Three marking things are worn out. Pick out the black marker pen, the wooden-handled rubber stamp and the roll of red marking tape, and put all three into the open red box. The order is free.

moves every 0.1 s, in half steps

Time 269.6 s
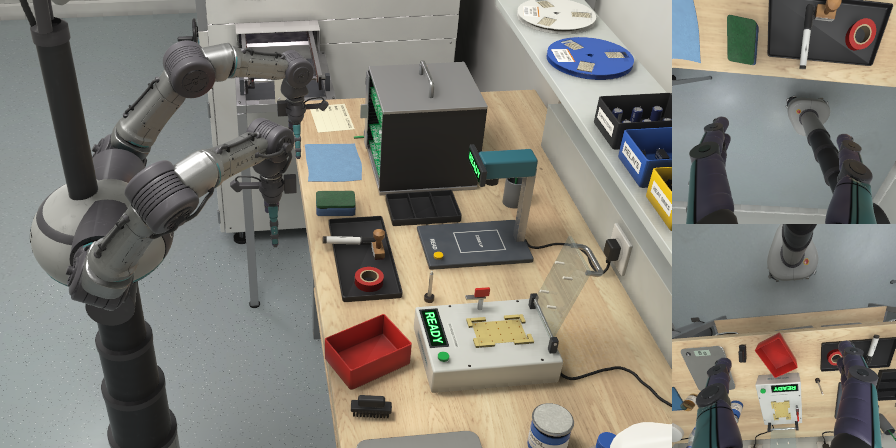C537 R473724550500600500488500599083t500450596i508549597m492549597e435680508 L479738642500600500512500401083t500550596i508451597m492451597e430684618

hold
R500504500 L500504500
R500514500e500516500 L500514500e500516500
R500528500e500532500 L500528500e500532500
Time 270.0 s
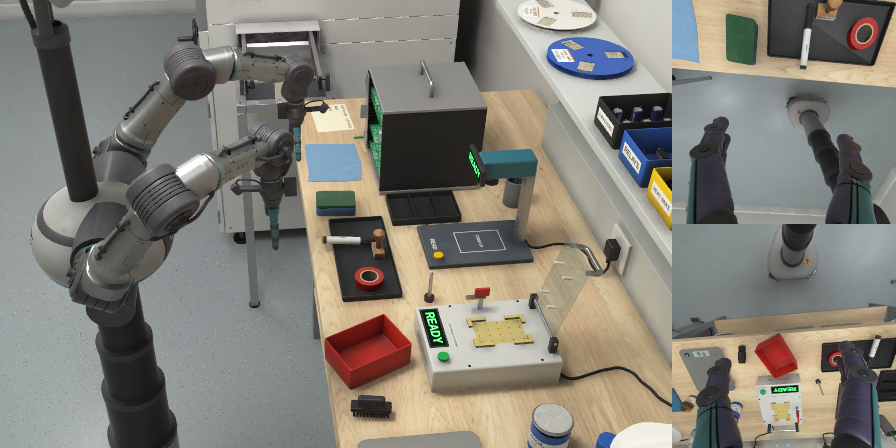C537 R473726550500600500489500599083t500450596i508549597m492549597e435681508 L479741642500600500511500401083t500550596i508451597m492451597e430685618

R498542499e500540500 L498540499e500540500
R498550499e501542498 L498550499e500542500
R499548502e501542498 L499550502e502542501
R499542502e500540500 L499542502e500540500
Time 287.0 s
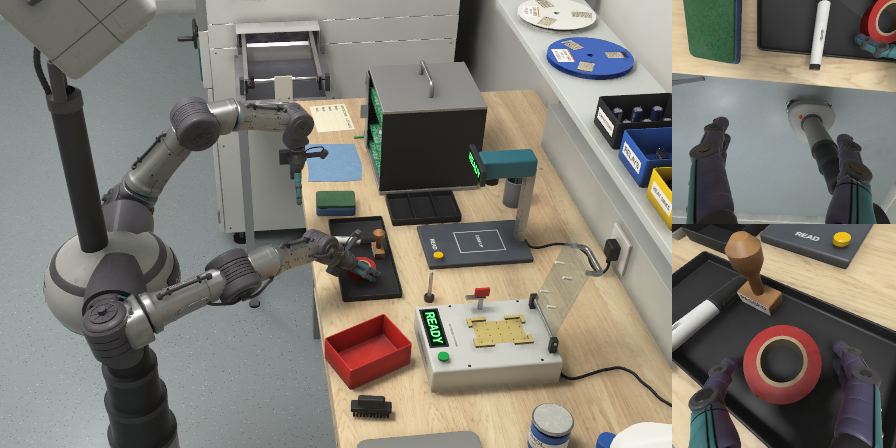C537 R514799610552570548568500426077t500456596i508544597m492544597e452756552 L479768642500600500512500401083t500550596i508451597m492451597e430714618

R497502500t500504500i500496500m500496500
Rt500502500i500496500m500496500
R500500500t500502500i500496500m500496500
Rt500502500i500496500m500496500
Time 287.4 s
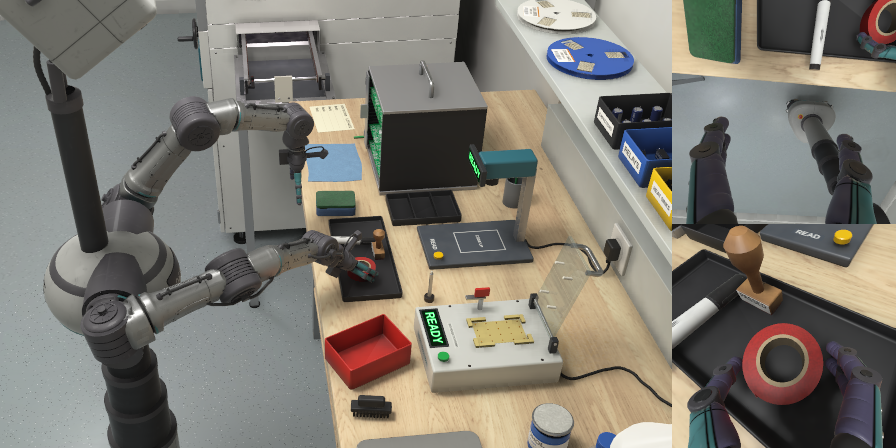C537 R514799610552570548568500426067t500460596i508539597m492539597e452757552 L479768642500600500512500401083t500550596i508451597m492451597e430714618

Rt500502500i500496500m500496500
Rt500503500i500496500m500496500
Rt500503500i500496500m500496500
Rt500503500i500496500m500496500
Rt500503500i500496500m500496500
Rt500498500i500496500m500501500
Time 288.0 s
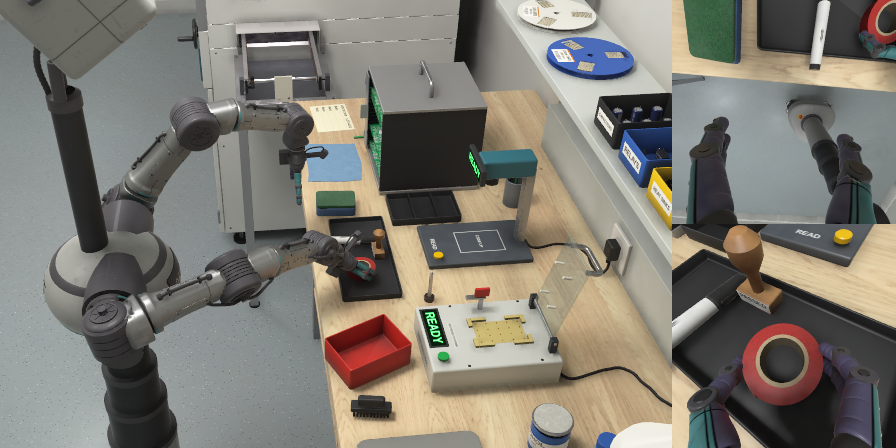C537 R514799610552570548568500426058t500464596i508533597m492534597e452757552 L479768642500600500512500401083t500550596i508451597m492451597e430714618

Rt500501500i500500499m500499500
Rt500509500i500496500m500495500
R500496500t500517500i500491500m500489500
R500476500t500520498i500487499m500486499
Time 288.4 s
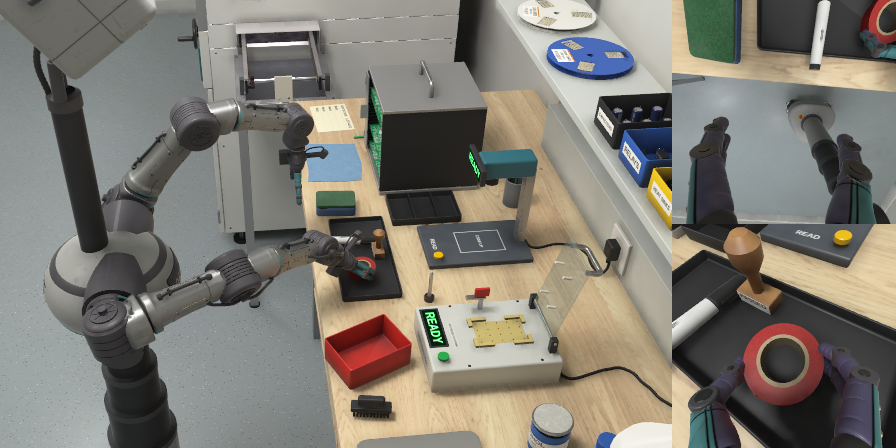C537 R514798610552570548568500426056t500466596i508532597m492533597e452757552 L479768642500600500512500401083t500550596i508451597m492451597e430714618

R500452497500498500500t500518498i500486499m500485499
R500432484500492500500t500518498i500484499m500483499
R501422467500484500500
R504436438500478500500
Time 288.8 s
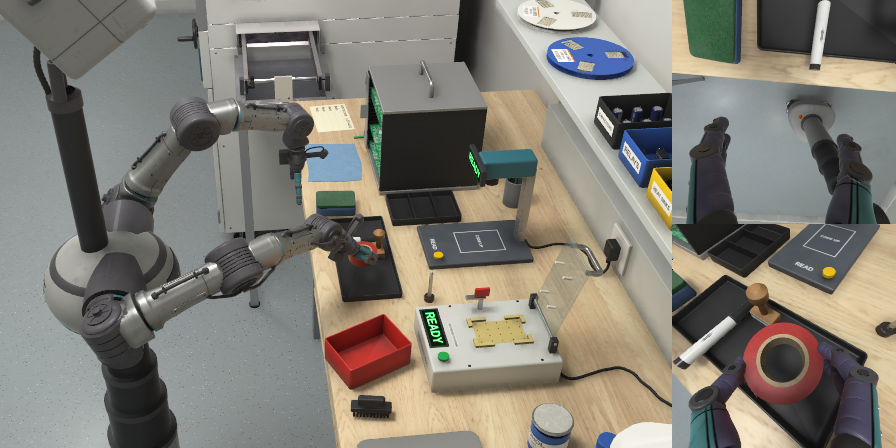C537 R514784605548570552574500432055t500466596i508531597m492532597e454746546 L479768642500600500512500401083t500550596i508451597m492451597e430714618

R504458413500474500500t500519498
R504476400500472500500e526480385
R506490394500470500500e521504386
R507498393500470500500e512516396
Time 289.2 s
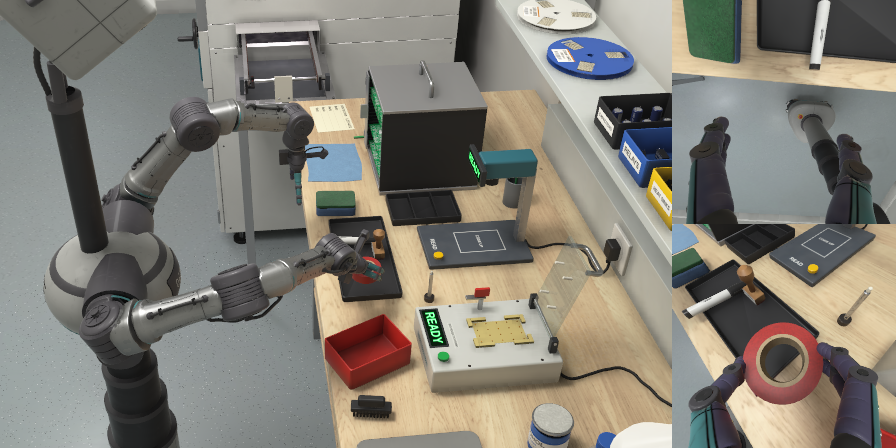C537 R516780583536570561586500450055t500466596i508531597m492532597e459740523 L479768642500600500512500401083t500550596i508451597m492451597e430714618

R506500394500472500500e506522410
R506500394500472500500e500528420
R506500397499472502500e495528437
R506502407499476502500e495526455
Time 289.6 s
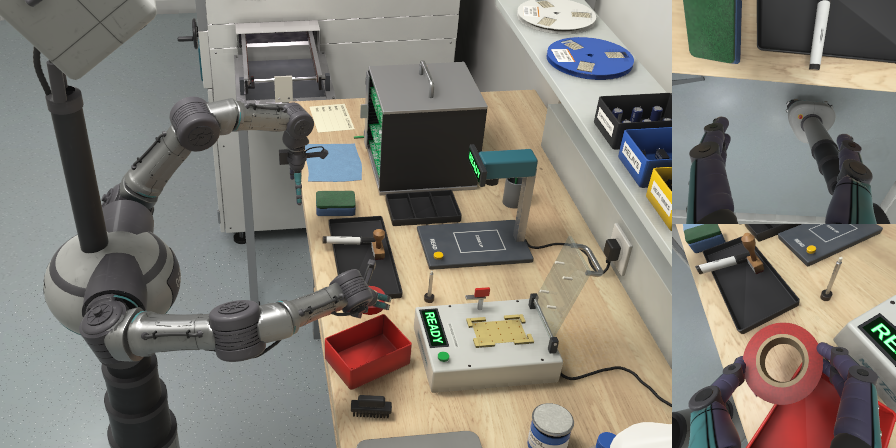C537 R517780560522571567595500468055t500465596i508531597m492532597e459745505 L479768641500600500512500401083t500550596i508451597m492451597e430714618

R504506419500480500500e497524466
R504514438500486500500
R502522460
R502516481
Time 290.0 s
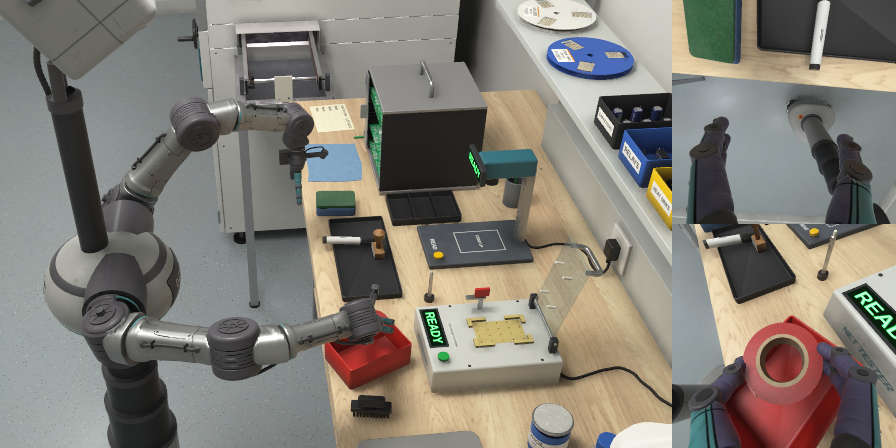C537 R518783548517571569597500476055t500465596i508531597m492532597e459750499 L479768641500600500512500401083t500550596i508451597m492451597e430714618

hold
hold
hold
R497504503490498502500
R499512504482496503500
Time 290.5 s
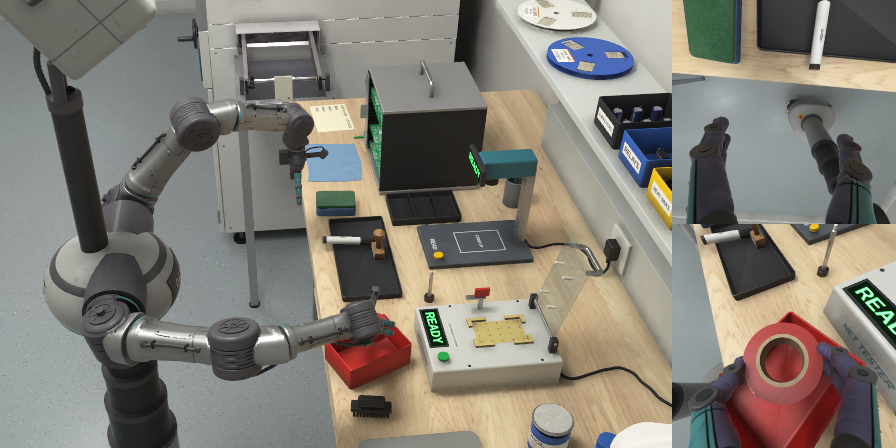C537 R518784548516573567597500477055t500465596i508531597m492532597e459750500 L479768641500600500512500401083t500550596i508451597m492451597e430714618

R500530503487498503500
R499548502
R498550499
R500544500
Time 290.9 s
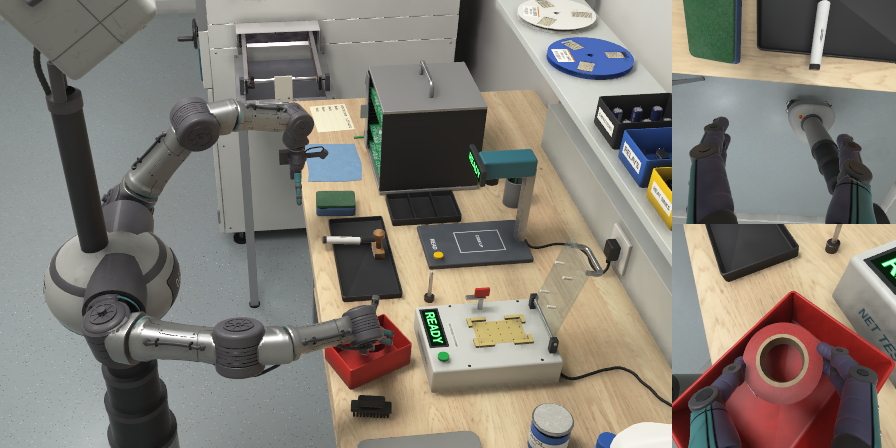C537 R518793549514577563598500478055t500465596i508531597m492532597e460753502 L479768641500600500512500401083t500550596i508451597m492451597e430714618

R500532500
R500520500t500515499i500489499m500489499
R500510500t500505500i500496500m500496500
R500506500t500499500i500501500m500501500
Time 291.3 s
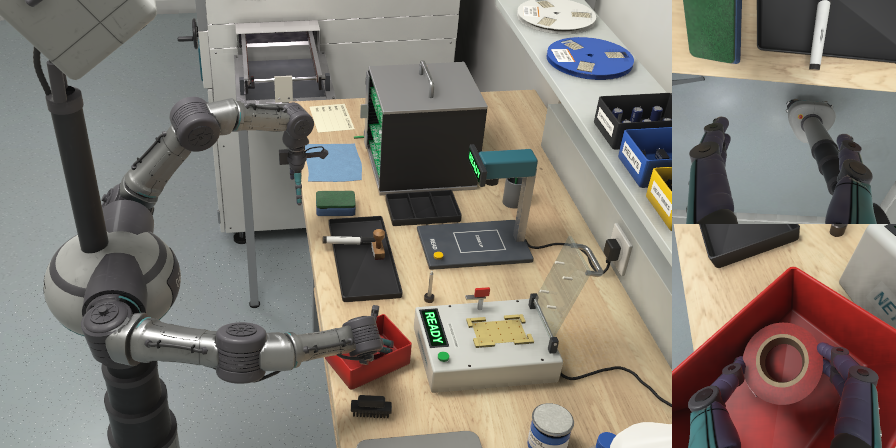C537 R518798549514577563597500478056t500465596i508532597m492533597e460756503 L479768642500600500512500401083t500550596i508451597m492451597e430714618

hold
Ri500501500m500501500
Rt500499500i500501500m500501500
Rt500497500i500503500m500503500
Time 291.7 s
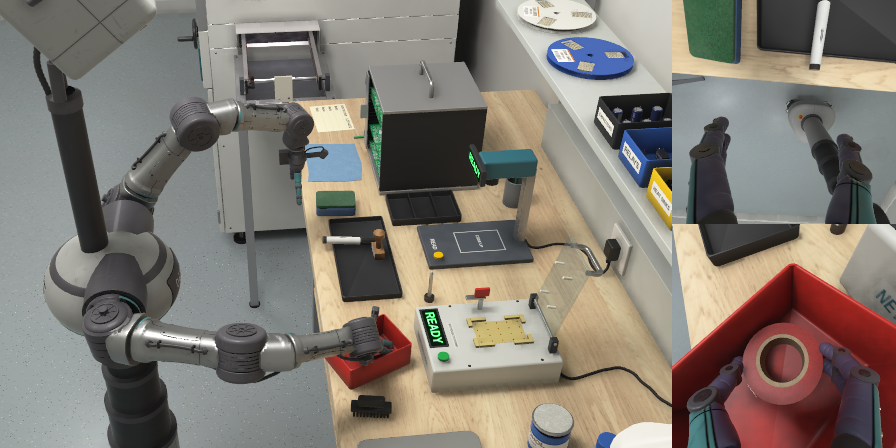C537 R518799549514577563597500478059t500463596i508533597m492534597e460756503 L479768642500600500512500401083t500550596i508451597m492451597e430714618

Rt500496500i500503500m500503500
R498494499t500498500i500503500 L503500500t500498500i500502500m500502500
R498476499m500501500 L519500492501500493500t500495500i500505500m500505500
R500454500i500502500m500501500 L537502486501500486500t500492500i500508500m500508500
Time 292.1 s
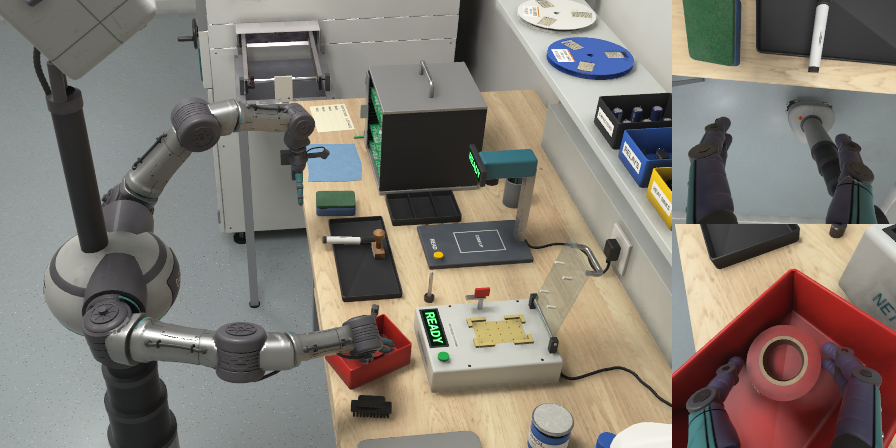C537 R518796549514577563598500478065t500461596i508536597m492537597e460754502 L481768641502600500512500401083t500548596i508453597m492453597e430714618

R498430499t500497500i500505500m500505500 L548504482502500478500t500490500i500510500m500510500
R494416492497502500500t500493500i500508500m500508500 L554504482504500470500t500489500i500511500m500511500
R481422469494504501500t500491500i500511500m500510500e480456468 L555504480503500464500t500492500i500511500m500511500
R467438442490508502500t500492500m500508500e469460444 L553504479503500464500t500493500i500511500m500511500
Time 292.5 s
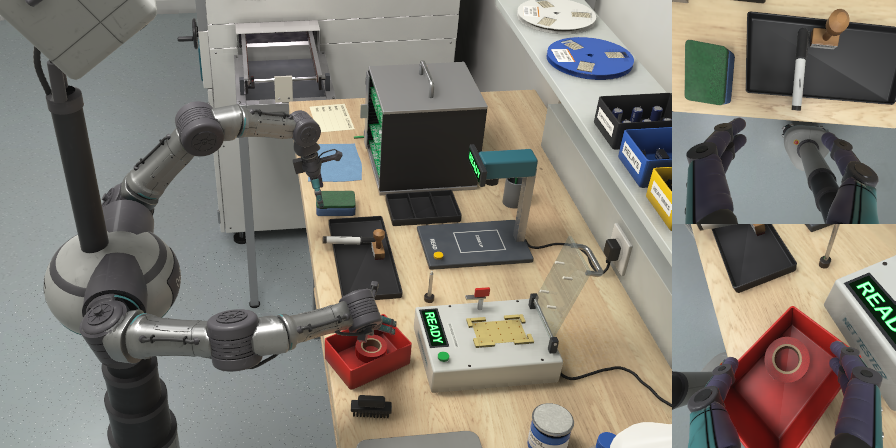C537 R516780546515578561597500476079t500454596i508545597m492545597e458746499 L492769637523597503511500401059t500536596i508466597m492466597e432715616

R459456423489512504500 L553504479503500464500t500495500i500504500m500504500
R454470417489512504500 L554504482503500464500t500495500i500504500m500504500
R453478415489510504500 L554504482505500465500t500499500i500501500m500501500
R454480414489510504500 L555506480505500465500t500494500i500510499m500510499
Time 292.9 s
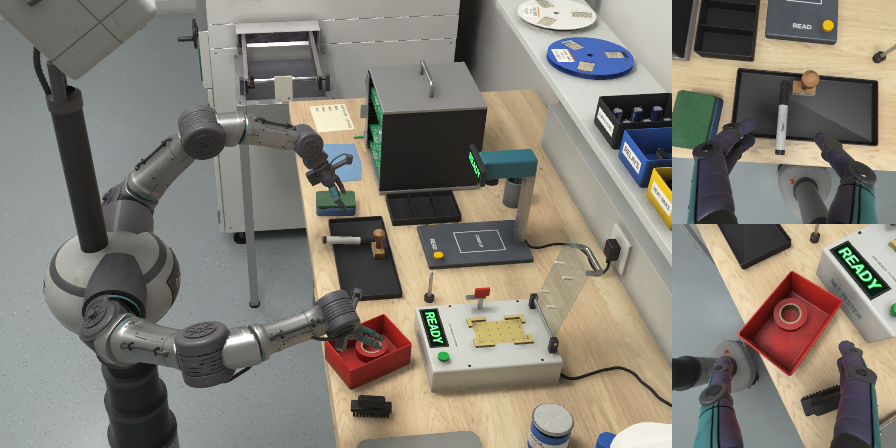C537 R507773528518583552595500468083t500450596i508549597m492549597e447739484 L505770633548588506511500401048t500531596i508471597m492471597e434717614

R456480415489512504500 L555506480503500464500t500502500i500501500m500501500
R456478418489512504500 L554508482503500464500t500499500i500500499m500500499
R459480423491510505500 L551512482503500464500t500499499i500497500m500497500
R463484431491508505500 L548520482504500467500
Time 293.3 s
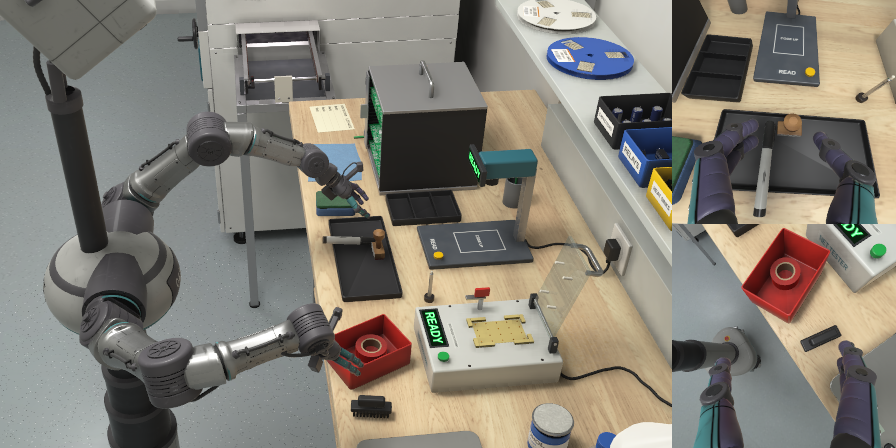C537 R498768509520587544592500460083t500450596i508549597m492549597e436738474 L517772629569572508511500401045t500530596i508474596m492474596e437720614

R469486444e470514473 L539530487502500476500
R476488457497502500500 L525534492503500484500t500499500
R488494477 L511522496502498491500
R496498492499500502500 L503506500500500497500
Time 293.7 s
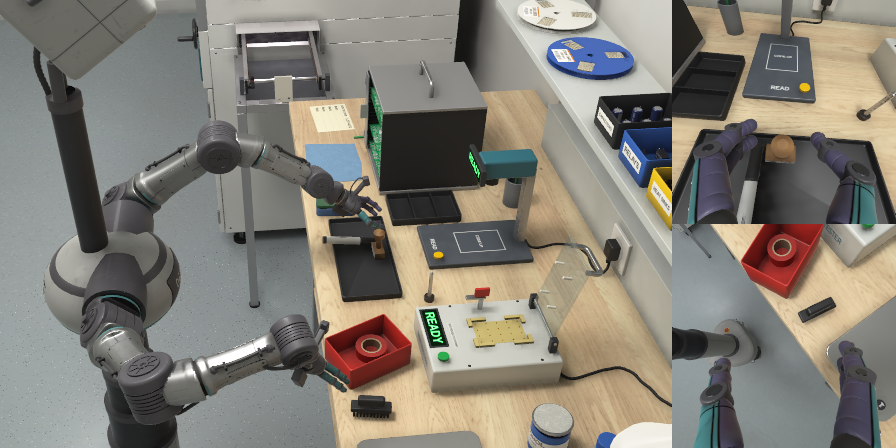C537 R493766500520589541591499458083t500450596i508549597m492549597e431740469 L523778627578562510512500401044t500528596i508473597m492473597e441726615

hold
hold
L500526497500498500500
L500552497500496500500
